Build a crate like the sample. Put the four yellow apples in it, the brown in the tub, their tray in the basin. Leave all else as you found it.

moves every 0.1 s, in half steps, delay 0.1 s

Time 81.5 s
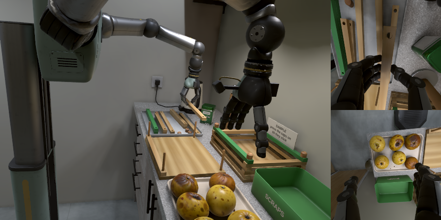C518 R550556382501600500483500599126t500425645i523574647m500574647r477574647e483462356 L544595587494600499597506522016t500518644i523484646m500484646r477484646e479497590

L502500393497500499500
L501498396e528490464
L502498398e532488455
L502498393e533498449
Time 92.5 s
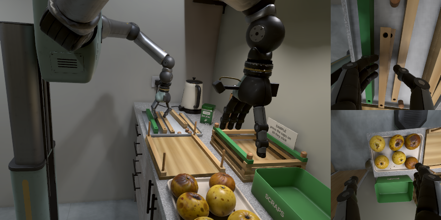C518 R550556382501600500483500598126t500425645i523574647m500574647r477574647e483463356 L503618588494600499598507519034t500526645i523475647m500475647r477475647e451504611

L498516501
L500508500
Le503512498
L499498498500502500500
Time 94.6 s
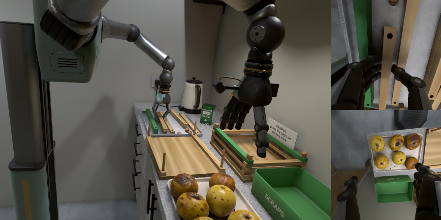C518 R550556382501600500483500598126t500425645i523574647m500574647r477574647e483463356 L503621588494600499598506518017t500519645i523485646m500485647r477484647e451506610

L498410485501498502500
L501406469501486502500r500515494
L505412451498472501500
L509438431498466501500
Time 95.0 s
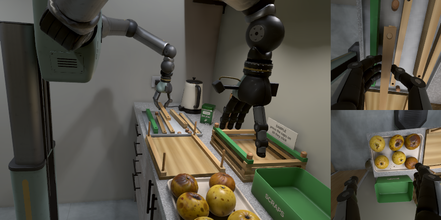C518 R550556382501600500483500599126t500425645i523574647m500574647r477574647e483463356 L504601583494600499597506525016t500518645i523485646m500485647r477485647e448499612

L511462414501464502500e548474475
L512482402501462502500e561476466
L512492399500462500500e560486464
L511500400497464499500e560500460
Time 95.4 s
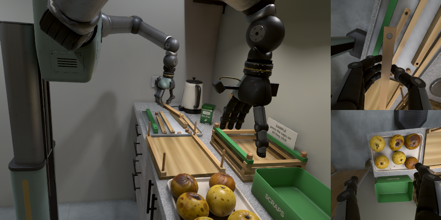C518 R550556382501600500483500599126t500425645i523574647m500574647r477574647e483462356 L507594564494600498586506550016t500518645i523485646m500485647r477485647e456494608

L512498402497462499500
L512498402498462501500
L512500399500462500500
L512500399499462498500
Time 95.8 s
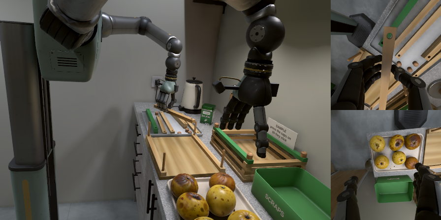C518 R550556382501600500483500599126t500425645i523574647m500574647r477574647e483462356 L510594542495600496569507572016t500518645i523485646m500485647r477485647e469495599

L512498402499462498500e556504441
L512498402500462500500e559488430
L512498402500464500500e557492425
L512498402499464498500e550504429
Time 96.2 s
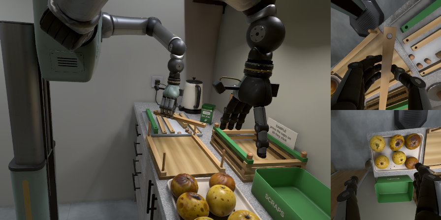C518 R550556382501600500483500599126t500425645i523574647m500574647r477574647e483462356 L514594520497600495546506588016t500518645i523485646m500485647r477485647e482495586

L513498404499462498500e545510425
L512498402497462499500e541514422
L512500402498462501500e538512417
L512498402499462498500e534494410
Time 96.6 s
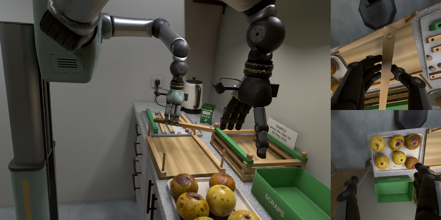C518 R550556382501600500483500598126t500425645i523574647m500574647r477574647e483463356 L517594498499600494520506598016t500518645i523485646m500485647r477485647e492497569

L511498400499462498500e530492406
L513498401499464498500
L513502404500468500500
L513504408499472498500
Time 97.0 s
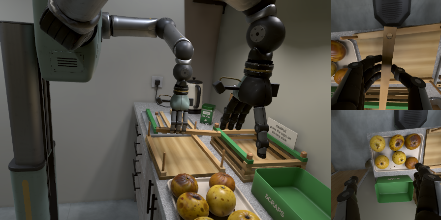C518 R550556382501600500483500599126t500425645i523574647m500574647r477574647e483462356 L520594476501600494493506600016t500518645i523485646m500485647r477485647e498497549

L509506415499478498500
L507510430499484498500
L505514447499492498500
L503510469
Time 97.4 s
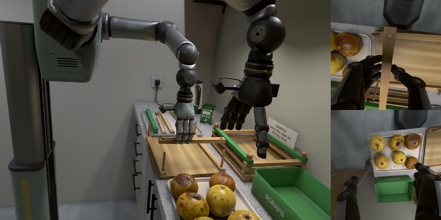C518 R550556382501600500483500598126t500425645i523574647m500574647r477574647e483462356 L523597458502600494478506597016t500518645i523485646m500485647r477485647e500501530

L500506484
L497502495
L497500499
hold
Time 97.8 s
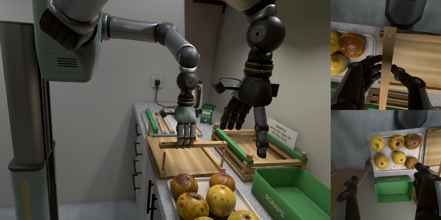C518 R550556382501600500483500598126t500425645i523574647m500574647r477574647e483462356 L523598454502600494478507597016t500518645i523485646m500485647r477485647e500503525

hold
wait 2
L496498505500498500500
L497498506
hold
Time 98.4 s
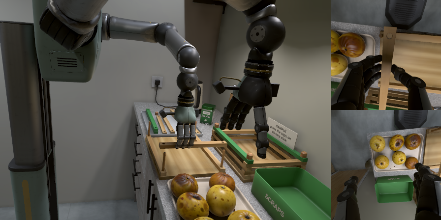C518 R550556382501600500483500599126t500425645i523574647m500574647r477574647e483462356 L524598454502600494477507597016t500518645i523485646m500485647r477485647e500503525

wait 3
Lt500475488i500515494
hold
hold
L500498491
L502498483
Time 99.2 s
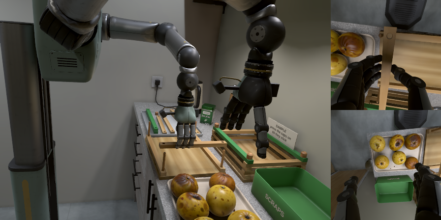C518 R550556382501600500483500599126t500425645i523574647m500574647r477574647e483462356 L524598455502600494477507597016t500518645i523485646m500485647r477485647e500503525

L502500478
L503502480
L500502488
L501504497e498496488
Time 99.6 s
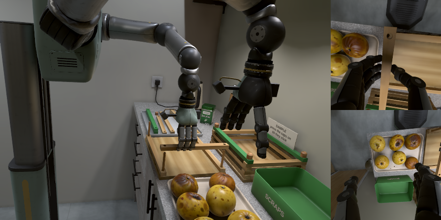C518 R550556382501600500483500598126t500425645i523574647m500574647r477574647e483462356 L524599451502600494477507597016t500518645i523485646m500485647r477485647e499503520

L499506503
L497506502
L496506500
L497508502
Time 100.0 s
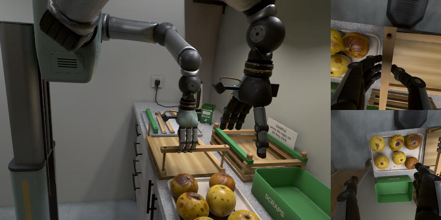C518 R550556382501600500483500598126t500425645i523574647m500574647r477574647e483462356 L525600450502600494477507597016t500518645i523485646m500485647r477485647e499503519

hold
hold
hold
L497500502
L498506501
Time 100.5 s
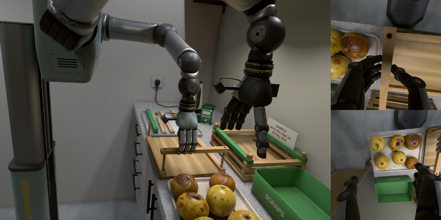C518 R550556382501600500483500599126t500425645i523574647m500574647r477574647e483462356 L525602450502600494477507597016t500518645i523485646m500485647r477485647e499504519

L498518501
L497530502
L497542502
L497548502
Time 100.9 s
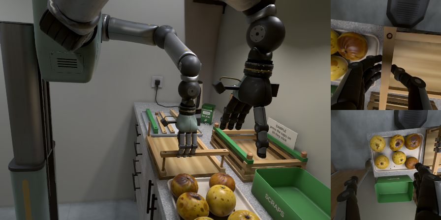C518 R550556382501600500483500598126t500425645i523574647m500574647r477574647e483462356 L525605450502600494477507597016t500518645i523485646m500485647r477485647e499507518

L497546502
L497542502
L497532502
L497520504
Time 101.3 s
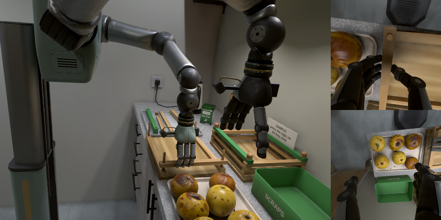C518 R550556382501600500483500599126t500425645i523574647m500574647r477574647e483462356 L525615450502600494477507597016t500518645i523485646m500485647r477485647e498513516

L497508502
L498500501
hold
hold
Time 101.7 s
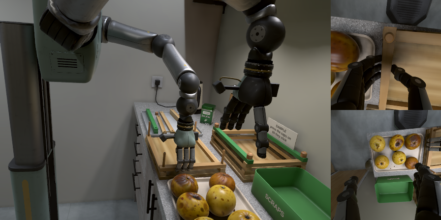C518 R550556382501600500483500598126t500425645i523574647m500574647r477574647e483462356 L525619450503600494477507597016t500518645i523485646m500485647r477485647e497515516

Lt500481492i500511496m500513495r500511496
L497496502t500494498i500504499m500504499r500504499
Lt500501500i500499500m500499500r500499500
hold
Li500499500m500499500r500499500
L497492502t500500499i500499500m500499500r500499500
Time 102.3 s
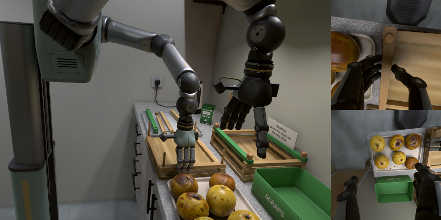C518 R550556382501600500483500599126t500425645i523574647m500574647r477574647e483462356 L525619450503600494477507597020t500521645i523483647m500483647r477483647e497515516

L497472502t500502500i500497500m500497500r500497500
L497448504t500507499i500492499m500491499r500492499
L498420508t500508500i500492500e508450514
L499402519500496500500t500505500i500494500m500494500r500494500e507436528
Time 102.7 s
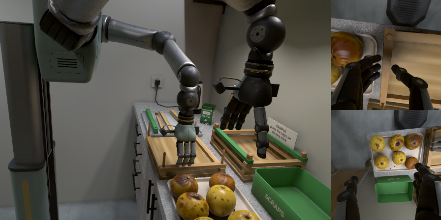C518 R550556382501600500483500598126t500425645i523574647m500574647r477574647e483462356 L525611450503600494477507597027t500524645i523479646m500479647r477479647e498512517

L500412548500484500500t500502500m500498500
Re505500504 L502434577500472500500e507454574
L505464598500468500500e501460584
L504486610500466500500e496478592
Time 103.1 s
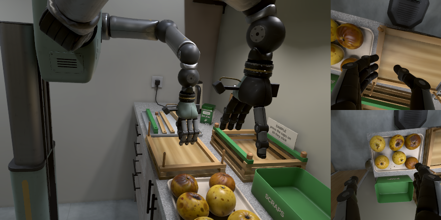C518 R550556382501600501483500599126t500425645i523574647m500574647r477574647e483462356 L525596459504600494466507594035t500527645i523475647m500475647r477475647e500500529

L504500610499464503500
L505502607499464503500
L503502608500464500500
L503500608500466500500
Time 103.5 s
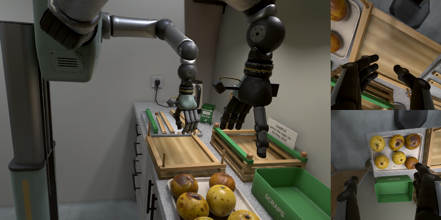C518 R550556382501600500483500598126t500425645i523574647m500574647r477574647e483462356 L527594486505600494440508579035t500527645i523475647m500475647r477475647e498498551

L504500610500466500500e470498578
L504500610500466500500e467496576
L504500610500466500500e463500573
L505502607500466500500e462500567
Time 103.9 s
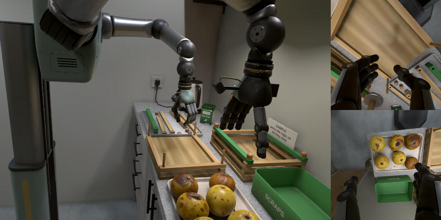C518 R550556382501600500483500598126t500425645i523574647m500574647r477574647e483462356 L529595510507600496421508561035t500527645i523475647m500475647r477475647e491498570

L506500609500464500500
L506500609501464502500
L503502608501466502500
L505502607500466500500
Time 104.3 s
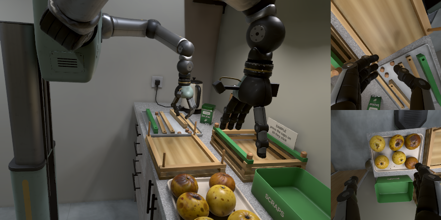C518 R550556382501600500483500598126t500425645i523574647m500574647r477574647e483462356 L531595533507600497408507538035t500527645i523475647m500475647r477475647e482498586

L504502610500464500500
L504502610500464500500e459498541
L504504610502466499500
L508510608502466499500
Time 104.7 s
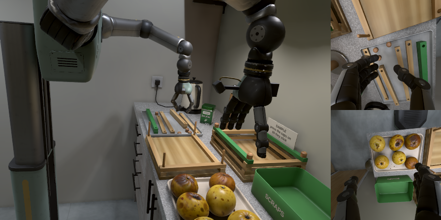C518 R550556382501600500483500598126t500425645i523574647m500574647r477574647e483462356 L532596557507600499401507512035t500527645i523475647m500475647r477475647e472499597

L506530602500464500500
L506546593500464500500
L504556585502468499500
L503558574502474499500
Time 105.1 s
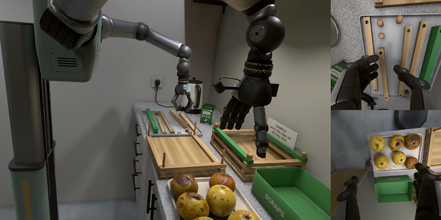C518 R550556382501600500483500599126t500425645i523574647m500574647r477574647e483462356 L534604579507600501401507485035t500527645i523475647m500475647r477475647e465502602

L502556556500480500500
L501550538499488498500
L499536526501494497500
L499520514
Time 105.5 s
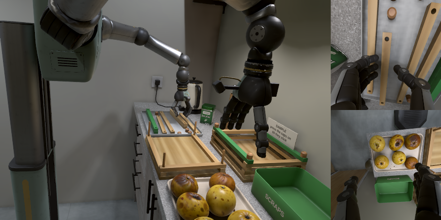C518 R550556382501600500483500598126t500425645i523574647m500574647r477574647e483462356 L534614590507600501404507473035t500527645i523475647m500475647r477475647e465509602

L498506505
L497500499500500500500
L497498499
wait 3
L497498499
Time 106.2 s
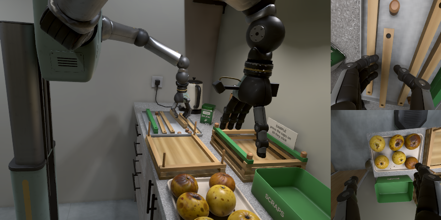C518 R550556382501600500483500598126t500425645i523574647m500574647r477574647e483462356 L534617592507600502404507472035t500527645i523475647m500475647r477475647e464511602

hold
hold
L499498498
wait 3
L498510501t500497500i500503500m500504500r500504500
L498520501501500502500t500496500i500505500m500505500r500505500
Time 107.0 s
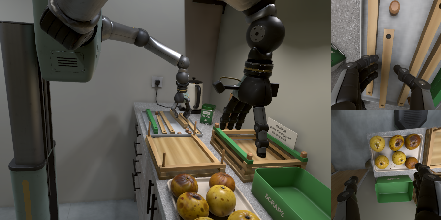C518 R550556382501600500483500598126t500425645i523574647m500574647r477574647e483462356 L535617591507600502404507472035t500527645i523475647m500475647r477475647e465511602

L498522501t500496500m500505500r500505500
L499518498t500496500i500505500m500505500r500505500
L497510499t500496500i500505500m500505500r500505500
Lt500496500i500505500m500505500r500505500
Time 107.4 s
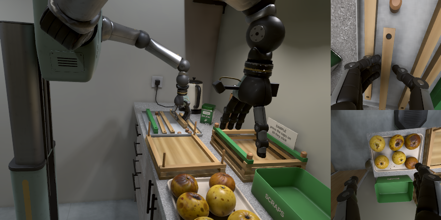C518 R550556382501600500483500598126t500425645i523574647m500574647r477574647e483462356 L535622591506600502404507472026t500523645i523480647m500480647r477480647e466513600

Lt500496500i500505500m500505500r500505500
Lt500496500i500505500m500505500r500505500
L498500501t500501500i500502500m500501500r500501500
Lt500491497i500504498m500505498r500505498
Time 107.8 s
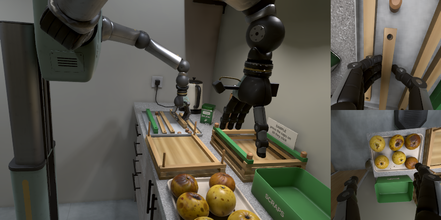C518 R550556382501600500483500598126t500425645i523574647m500574647r477574647e483462356 L535622591506600502404507472019t500521645i523484647m500484647r477484647e466513600

Lt500481492i500509496m500509496r500509496
L497496499t500473487i500512494m500513494r500513494
L496480497i500512495
L495458496i500513495m500513495r500513495
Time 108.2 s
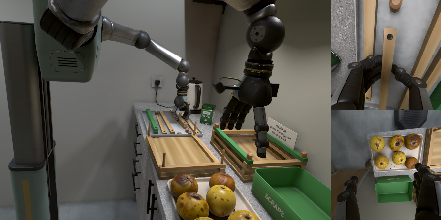C518 R550556382501600500483500599126t500425645i523574647m500574647r477574647e483462356 L535622591506600502404507472016t500519644i523486646m500486646r477485646e466513600

L496428493
L495410487502502499500e492456511
L492418482502514499500t500476489e493454508
L489440476500528500500
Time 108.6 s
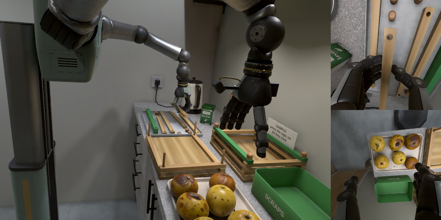C518 R550556382501600500483500598126t500425645i523574647m500574647r477574647e483462356 L534607589507600503404508474016t500519644i523485646m500485646r477485646e463507603

L487454473500536500500
L486464467500538500500
L482470460500536500500
L479478454501536502500
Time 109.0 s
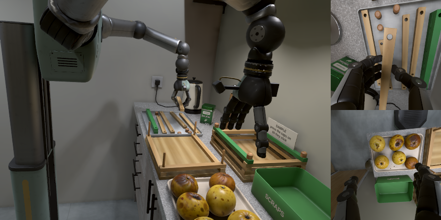C518 R550556382501600500483500599126t500425645i523574647m500574647r477574647e483462356 L532597582508600501400508500016t500519644i523485646m500485646r477485646e461501605

L479486450501536502500
L478494448498536501500
L478498448498538501500
L477498451500538500500e511494491
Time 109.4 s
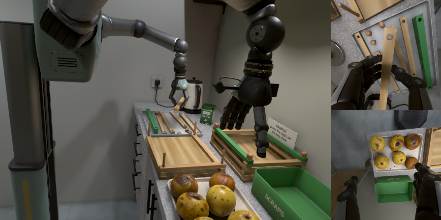C518 R550556382501600500483500598126t500425645i523574647m500574647r477574647e483462356 L528595572507600499404507527016t500519644i523485646m500485646r477485646e461499605

L477498451500536500500e513494490
L479498450500536500500e516492488
L479498450500536500500e516496488
L479498450500536500500e516500488
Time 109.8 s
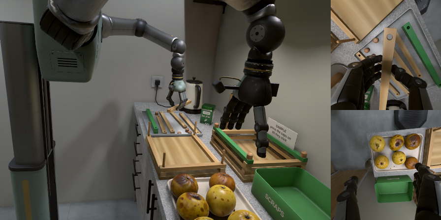C518 R550556382501600500483500598126t500425645i523574647m500574647r477574647e483462356 L524595562507600498414507550016t500519644i523485646m500485646r477485646e463498604

L479500450498536501500e516502488
L479498450498536501500e518496488
L477498451500536500500
L479498450500536500500
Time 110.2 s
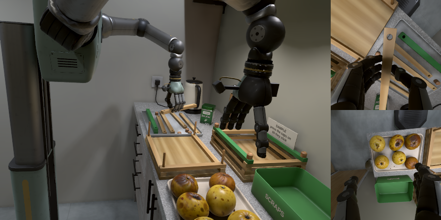C518 R550556382501600500483500598126t500425645i523574647m500574647r477574647e483462356 L519595550505600495433507574016t500519644i523485646m500485646r477485646e466497601

L479500450500536500500
L479498450500536500500
L478500448500536500500
L478502448499534498500
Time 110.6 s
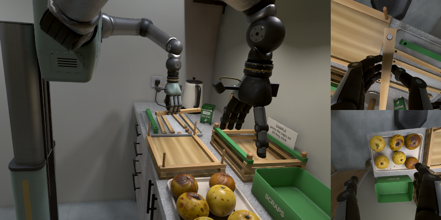C518 R550556382501600500483500598126t500425645i523574647m500574647r477574647e483462356 L516595540504600495452507588016t500519644i523485646m500485646r477485646e471497597

L477504446499528498500
L477506446500522500500e530500472
L477510451500516500500e529502470
L481512458500508500500e526506472
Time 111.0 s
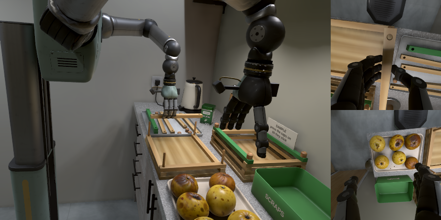C518 R550556382501600500483500598126t500425645i523574647m500574647r477574647e483462356 L511597526503600494474507596016t500519644i523485646m500485646r477485646e477497592

L486512471500504500500
L491506484
L494502494
L496500500
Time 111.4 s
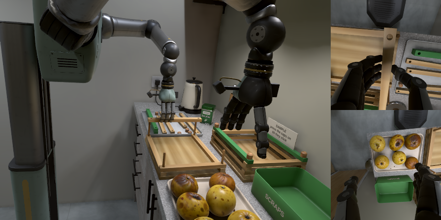C518 R550556382501600500483500598126t500425645i523574647m500574647r477574647e483462356 L509599520503600494477506597016t500519644i523485646m500485646r477485646e481499587

hold
hold
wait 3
L497500504
hold
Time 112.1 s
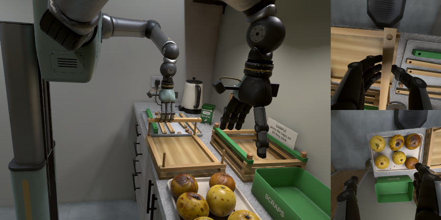C518 R550556382501600500483500598126t500425645i523574647m500574647r477574647e483462356 L509599520503600494477506597016t500519644i523485646m500485646r477485646e481499587

hold
hold
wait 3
L494498510
L492496518
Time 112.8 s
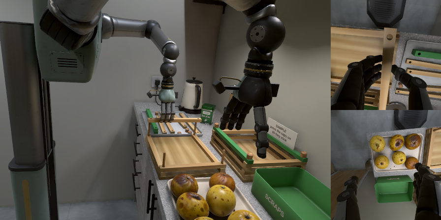C518 R550556382501600500483500598126t500425645i523574647m500574647r477574647e483462356 L509599521503600494477506597016t500519644i523485646m500485646r477485646e481499587

L491498521
L492498518498498501500
L493502513
L497504506
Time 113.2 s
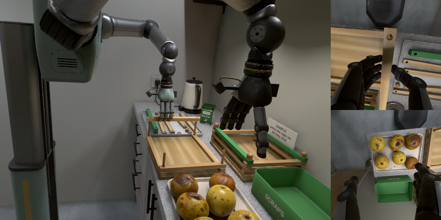C518 R550556382501600500483500598126t500425645i523574647m500574647r477574647e483462356 L507599524502600494476507597016t500519644i523485646m500485646r477485646e478499591

L497506504
L498506501
L498508501
L497508502
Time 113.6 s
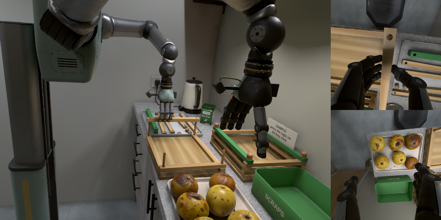C518 R550556382501600500483500599126t500425645i523574647m500574647r477574647e483462356 L507600525502600493476507597016t500519644i523485646m500485646r477485646e477500591

L497506502
hold
hold
hold
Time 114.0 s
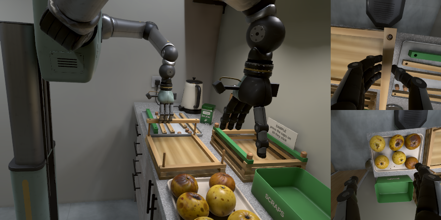C518 R550556382501600500483500598126t500425645i523574647m500574647r477574647e483462356 L507602525502600493476507597016t500519644i523485646m500485646r477485646e477501591

L498500501
L498506501501502497500
L497518502
L496530500
L498540501
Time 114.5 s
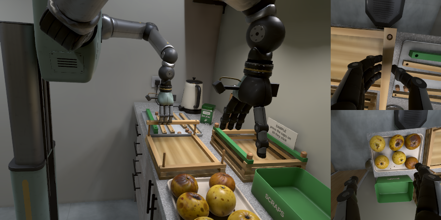C518 R550556382501600500483500598126t500425645i523574647m500574647r477574647e483462356 L507605525503600494477507597016t500519644i523485646m500485646r477485646e478502591

L498548501
L498548501
L497544502e506524490
L497532502e505512493
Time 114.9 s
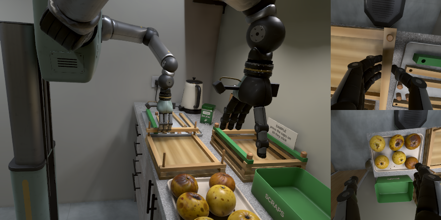C518 R550556382501600500483500598126t500425645i523574647m500574647r477574647e483462356 L507615525503600494477507597016t500519644i523485646m500485646r477485646e479508589

L498520501e503512494
hold
hold
L497498502
